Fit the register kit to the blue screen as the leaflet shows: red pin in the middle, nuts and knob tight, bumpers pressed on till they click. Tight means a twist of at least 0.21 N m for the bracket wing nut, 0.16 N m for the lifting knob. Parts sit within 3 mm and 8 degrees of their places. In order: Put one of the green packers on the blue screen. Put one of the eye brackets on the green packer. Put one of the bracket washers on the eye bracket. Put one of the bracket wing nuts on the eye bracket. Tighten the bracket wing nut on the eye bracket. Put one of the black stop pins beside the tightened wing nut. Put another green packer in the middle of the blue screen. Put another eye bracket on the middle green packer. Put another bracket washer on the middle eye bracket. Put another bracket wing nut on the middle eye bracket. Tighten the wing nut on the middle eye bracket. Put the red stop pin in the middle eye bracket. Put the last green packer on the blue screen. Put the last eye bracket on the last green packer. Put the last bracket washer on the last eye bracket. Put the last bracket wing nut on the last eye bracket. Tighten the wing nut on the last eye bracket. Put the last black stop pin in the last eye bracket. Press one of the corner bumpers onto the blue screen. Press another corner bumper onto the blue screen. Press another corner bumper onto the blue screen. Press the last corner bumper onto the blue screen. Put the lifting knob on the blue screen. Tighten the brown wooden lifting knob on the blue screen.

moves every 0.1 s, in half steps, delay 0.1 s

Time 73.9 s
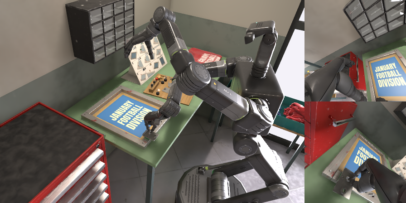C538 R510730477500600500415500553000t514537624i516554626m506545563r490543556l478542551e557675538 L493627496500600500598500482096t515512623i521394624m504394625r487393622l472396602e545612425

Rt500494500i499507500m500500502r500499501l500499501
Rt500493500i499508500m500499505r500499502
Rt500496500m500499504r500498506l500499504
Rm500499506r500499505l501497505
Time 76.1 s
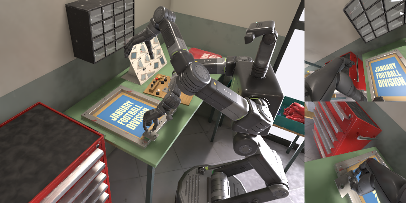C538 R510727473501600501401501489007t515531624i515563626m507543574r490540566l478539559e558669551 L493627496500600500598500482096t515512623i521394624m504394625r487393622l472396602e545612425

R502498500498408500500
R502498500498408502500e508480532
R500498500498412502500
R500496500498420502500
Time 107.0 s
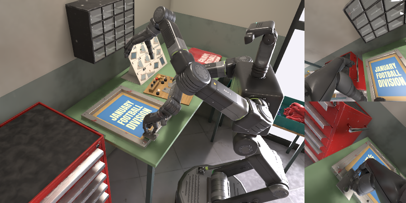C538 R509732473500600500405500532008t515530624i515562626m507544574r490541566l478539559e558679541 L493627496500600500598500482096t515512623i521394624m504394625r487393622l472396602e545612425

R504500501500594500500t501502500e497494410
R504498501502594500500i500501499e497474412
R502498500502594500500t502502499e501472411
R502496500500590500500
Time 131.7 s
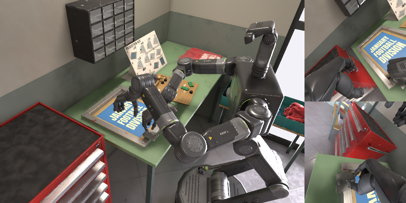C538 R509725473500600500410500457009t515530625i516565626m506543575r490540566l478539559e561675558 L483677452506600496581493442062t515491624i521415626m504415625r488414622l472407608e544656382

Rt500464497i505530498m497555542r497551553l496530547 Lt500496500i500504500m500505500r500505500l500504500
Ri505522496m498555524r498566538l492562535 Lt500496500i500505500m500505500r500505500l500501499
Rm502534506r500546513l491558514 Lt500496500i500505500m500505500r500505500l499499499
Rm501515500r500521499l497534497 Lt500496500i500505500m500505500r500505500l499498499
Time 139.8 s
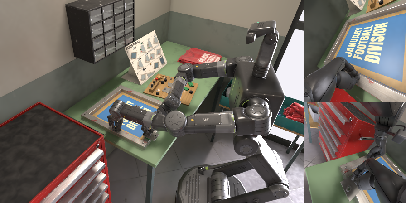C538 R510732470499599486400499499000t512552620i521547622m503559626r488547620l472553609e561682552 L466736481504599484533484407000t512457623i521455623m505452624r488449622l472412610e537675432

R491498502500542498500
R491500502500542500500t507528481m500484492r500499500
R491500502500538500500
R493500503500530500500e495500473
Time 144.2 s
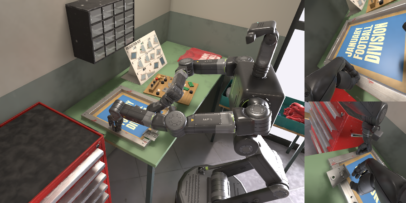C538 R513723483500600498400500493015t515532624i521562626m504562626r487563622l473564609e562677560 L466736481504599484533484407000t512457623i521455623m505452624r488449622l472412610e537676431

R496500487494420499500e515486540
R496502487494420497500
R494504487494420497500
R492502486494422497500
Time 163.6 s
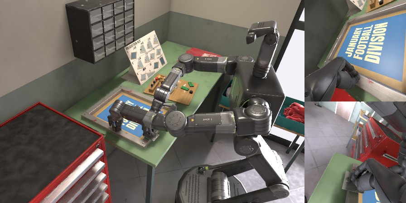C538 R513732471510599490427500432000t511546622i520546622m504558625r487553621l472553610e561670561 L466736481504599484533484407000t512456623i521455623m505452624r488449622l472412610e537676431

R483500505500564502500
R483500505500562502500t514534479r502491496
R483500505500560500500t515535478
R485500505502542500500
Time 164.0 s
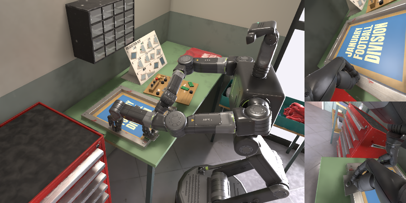C538 R512732469505599486406500465000t511544622i520545621m504557625r487556622l472553610e560672558 L466736481504599484533484407000t512456623i521455623m505452624r488449622l472412610e537676431

R488500508502522500500
hold
Rt516536477
hold
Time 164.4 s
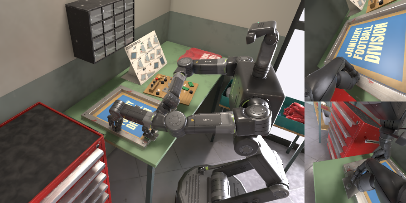C538 R511732469502599486402499481000t511543622i520544621m505557625r487556623l472553610e560674555 L466736481504599484533484407000t512456623i521455623m505452624r488449622l472412610e537676431

R488500510500512500500t517536477
R488502510500524498500e496498487
R486502509502534498500
R486502509502538498500
R486502509502540500500
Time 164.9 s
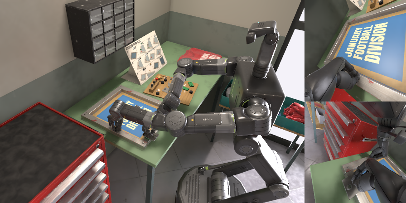C538 R511732469501599485400500491000t511543623i520544621m505557625r487557623l472553610e559674553 L466736481504599484533484407000t512456623i521455623m505452624r488449622l472412610e537675432

R488502512502540500500t518537477m500486493r501488494
R488502512502534500500
hold
R491502513502512498500
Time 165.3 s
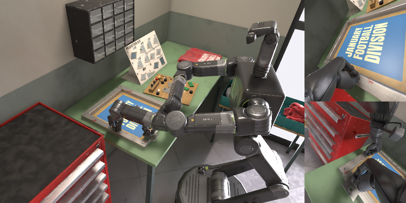C538 R510732469497599486401499513000t510542623i520543621m504557625r486557623l472553610e559676548 L466736481504599485533484407000t512456623i521455623m505452624r488449622l472412610e537675432

hold
hold
R489502514500518498500
R489502514500532498500
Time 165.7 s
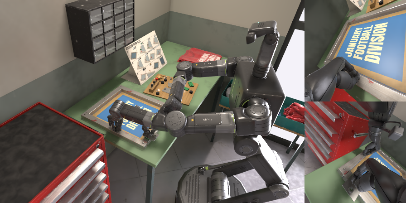C538 R510731469497599486401499516000t510542623i520543621m504557625r485558623l472553610e558676548 L466736481504599485533484407000t512456623i521455623m505452624r488449622l472412610e537675432

R489502514502542498500e494502468
R489502514502542498500e494500468
R491502515502530498500
hold
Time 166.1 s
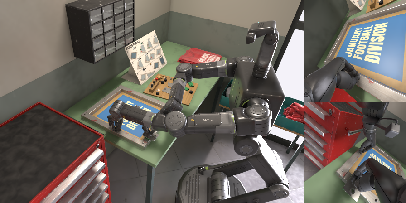C538 R509731469495599486406500534000t510542623i520543621m504557625r485559623l472553610e558677543 L466736481504599485533484407000t512456623i521455623m505452624r488449622l472412610e537676432

hold
Rt510540475m501491496r503490496l501499500
R497502514502506498500
Ri499487493
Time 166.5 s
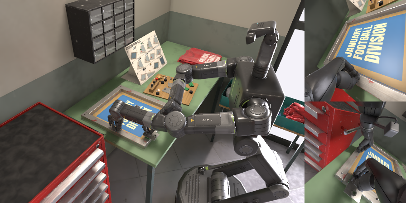C538 R508732469494599487408500539000t512545622i520545621m504552623r486558622l472553610e557677541 L466736481505599485533484407000t513456623i521455623m505452624r488449622l472412610e537676432

Rt509536477r502492497
R496502511500496500500t508532480i499489494m500494496r502493497l500501500
R497502506500486500500t505515492i500500499m500500499r501497498l499505500
R498502502500482498500t503493501i500512503m500507501r501502499l499510500
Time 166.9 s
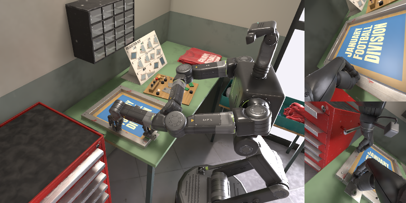C538 R508732469494599487408500539000t512546622i521545622m504553623r487559622l473552610e557677541 L466736481504599485533484407000t513456623i521455623m505452624r488449622l472412610e537676432

R497502504500488498500t503485503i500516504m500509502r500505500l500511500
R497500504i500514503m500508502
R498496502t501489502r500503500
R496490499l500502500
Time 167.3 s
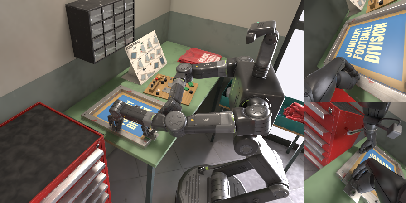C538 R508732469496599487405500531010t515535624i521560625m504561625r487562622l472563610e558676543 L466736481504599484533484407000t512456623i521455623m505452624r488449622l472412610e537676432

R496484499t500499500
R498480500
R498474500
R498474510502502498500r500499500
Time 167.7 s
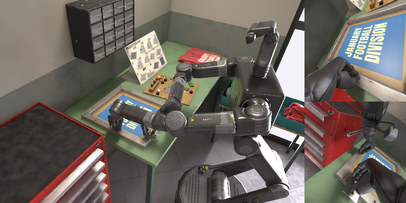C538 R508729469495599487405500531016t515531624i521562625m504562625r487563621l472565610e557675543 L466736481504599484533484407000t512456623i521455623m505452624r488449622l472412610e537676432

R501480525507504497500
R507490538509506498500e500484520
R510494543509508496500e500486520
R510496545509508496500e502488523
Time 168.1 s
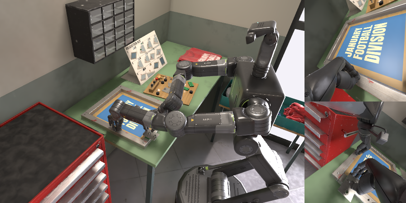C538 R509725473496599490406500533016t515531624i521562625m504562625r487563621l472565610e557673545 L466736481504599484533484407000t512456623i521455623m505452624r488449622l472412610e537676432

R510494543509508496500e502490521
R510494543511508496500
R510494543511508494500
R506496534509506496500
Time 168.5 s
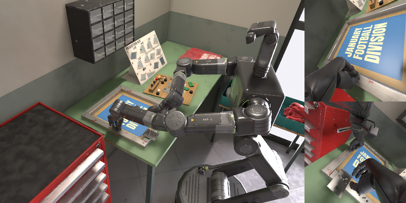C538 R512724481498600496408500538016t515531624i521562625m504562625r487563621l472565610e557671550 L466736481504599484533484407000t512456623i521455623m505452624r488449622l472412610e537676431

R502498519
hold
hold
hold
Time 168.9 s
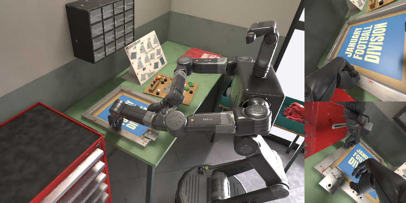C538 R513723486500600500409500541016t515531624i521562625m504562625r487562621l472565610e558670552 L466736481504599484533484407000t512456623i521455623m505452624r488449622l472412610e537676431

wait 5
Rt500499500i500502501
Rt500491502i501512503m500506502r500497498l500499499
Rt499476502i501527503m501520503r502483486l503489495
Rt500464500i502533500m502534502r503475465l507476480
Rt500466497i502531496m502532499r502482453l507474461
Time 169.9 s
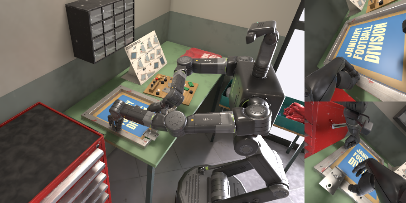C538 R513723486500600500409500541046t514517627i522581629m504575628r489551613l474558606e558670552 L466736481504599484533484407000t512456623i521455623m505452624r488449622l472412610e537676432

Rt501478496m502525497r501496464l503486459
Rl501497474
Rr500500495l500501490
Rr500500498
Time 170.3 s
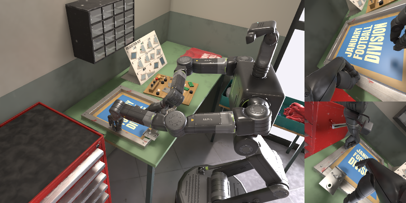C538 R513723486500600500409500541096t515489623i524605624m506605626r490541570l479538563e558670552 L466736481504599484533484407000t512456623i521455623m505452624r488449622l472412610e537676432

Rr500500498l500500498
R495500503t500507502i500495501m500498500r500501497l500501497
R496492522t500513502i500489501m500492500r500500498
R495484546500502498500t500516501i500486501m500489500
R496484585500504498500t500512500i500488500m500489500e522484574
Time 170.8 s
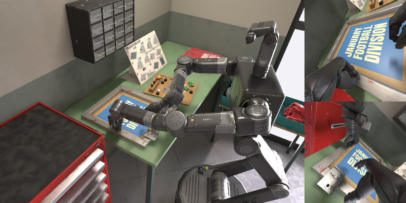C538 R513722488500600500409499541087t515497625i524597626m506601626r490540566l479539560e558670553 L466736481504599484533484407000t512456623i521455623m505452624r488449622l472412610e537676432

R494490615t499509500i500489500m500489500e536484597
R493498639500504500500t499511500i500489500m500488500e553486616
R493500649500504500500t500514500i500489500m500488500e567488619
R495502654500504500500i500489500m500488500e576486615
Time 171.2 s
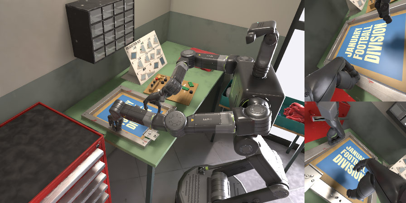C538 R513720510500600500410500543058t515511625i524582626m506586626r490540566l479539560e564667570 L466736481504599484533484407000t512456623i521455623m505452624r488449622l472412610e537676431

R495500654500504500500t500509500i500488500m500488500
R495500652500504498500t500508500i500495500m500488500
R493498651500504498500t500502500i500494500m500494500
R493498651500504500500t500504500m500495500e588484572
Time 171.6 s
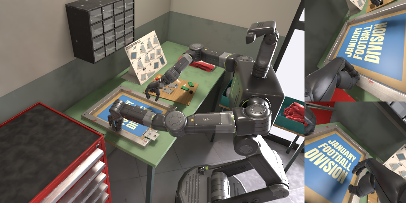C538 R512720540500600500411500545033t515523625i524571626m506572626r490540566l479539560e579665590 L466736481504599484533484407000t512456623i521455623m505452624r488449622l472412610e537676431

R493496649500506500500t500505499i500495499m500497499r500500499e584482561
R494494648t500501500i500499500m500498500r499500500e578482550
R495494644500504500500t500501500m500499500r499500500e570488540
R494494625500504500500r500500501
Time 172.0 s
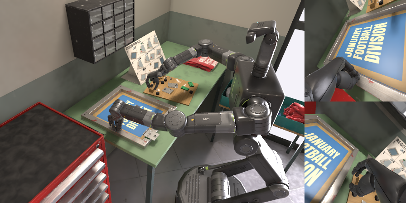C538 R512719569500600500412500548027t515526624i524567625m506568625r490540566l479539560e595662602 L466736481504599484533484407000t512456623i521455623m505452624r488449622l472412610e537676431

R495496599r501500500
R493502568
R496512544
R496514520
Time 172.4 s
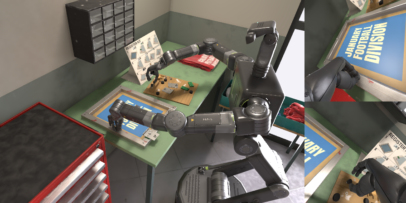C538 R511719587500600499413500549027t515526625i524568626m506568625r491540566l479539559e604661607 L466736481504599484533484407000t512456623i521455623m505452624r488449622l472412610e537676431

hold
R496502499
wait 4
R494500497
hold
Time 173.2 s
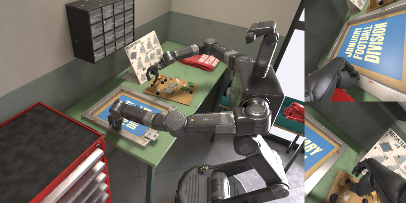C538 R512720589500600500413500549027t515526625i524568626m506568625r491540566l479539559e605661607 L466736481504599484533484407000t512456623i521455623m505452624r488449622l472412610e537676431

hold
R494500497
hold
hold
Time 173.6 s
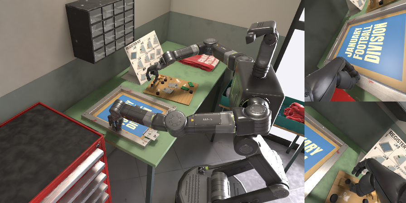C538 R511720589500600500413500549027t515526625i524568626m506568625r491540566l479539559e605661607 L466736481504599484533484407000t512456623i521455623m505452624r488449622l472412610e537676431

hold
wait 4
R498520500
R498538502
R498546500
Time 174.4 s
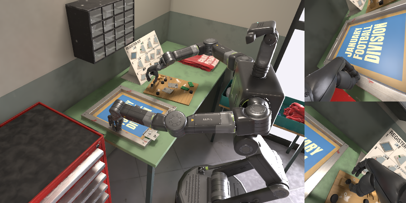C538 R511722589500600500413500549027t515526625i524568626m506568625r491540566l479539559e605662607 L466736481504599484533484407000t512456623i521455623m505452624r488449622l472412610e537676431

R496538499
R496526497502502500500
R496520499
R496512497
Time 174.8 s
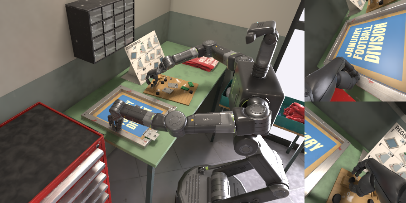C538 R511729589500600500413500550027t515526625i524568626m506568625r491540566l479539559e604664606 L466736481504599484533484407000t512456623i521455623m505452624r488449622l472412610e537676431

R496508499
hold
hold
hold
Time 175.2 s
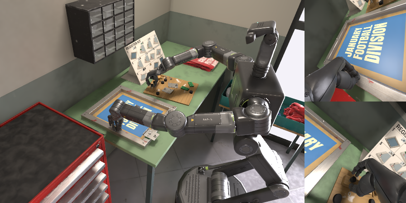C538 R511730589500600500413500550027t515526625i524568626m506568625r491540566l479539559e604665606 L466736481504599484533484407000t512456623i521455623m505452624r488449622l472412610e537676431

Rt500504500i500496500m500497500
Rt500506500i500494500m500495500
Ri500494500m500495500
Rt500505500i500494500m500495500
Rt500505500i500494500m500495500
